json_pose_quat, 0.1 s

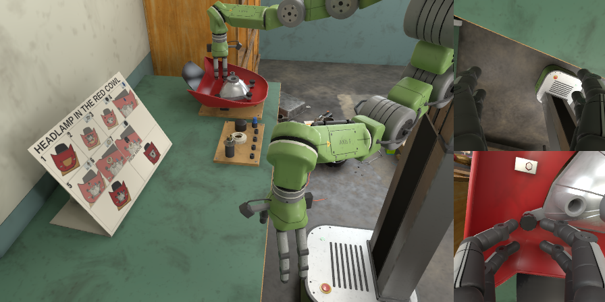R 659 -397 64, 0 0 -100, -21 98 0, 29, tips 18 -22 146, 18 22 146, -18 23 147, -18 -23 146. L 362 506 125, 0 0 -100, 36 -93 0, 126, tips 18 74 147, 18 -74 147, -18 -74 147, -18 74 147. Base. Camera 386 979 730, 14 -78 -61, -99 -17 -2
{"right": {"position": [0.659, -0.397, 0.064], "rotation": [0.000, -0.107, 0.994, 0.002], "gripper": 0.029, "thumb": [0.018, -0.022, 0.146], "index": [0.018, 0.022, 0.146], "middle": [-0.018, 0.023, 0.147], "ring": [-0.018, -0.023, 0.146]}, "left": {"position": [0.362, 0.506, 0.125], "rotation": [0.000, -0.983, -0.181, -0.001], "gripper": 0.126, "thumb": [0.018, 0.074, 0.147], "index": [0.018, -0.074, 0.147], "middle": [-0.018, -0.074, 0.147], "ring": [-0.018, 0.074, 0.147]}, "base": [0.000, 0.000, 0.000]}

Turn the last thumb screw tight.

{"right": {"position": [0.660, -0.398, 0.058], "rotation": [0.001, -0.104, 0.995, 0.001], "gripper": 0.024, "thumb": [0.018, -0.018, 0.146], "index": [0.018, 0.018, 0.146], "middle": [-0.018, 0.018, 0.147], "ring": [-0.018, -0.018, 0.146]}, "left": {"position": [0.362, 0.506, 0.126]}}
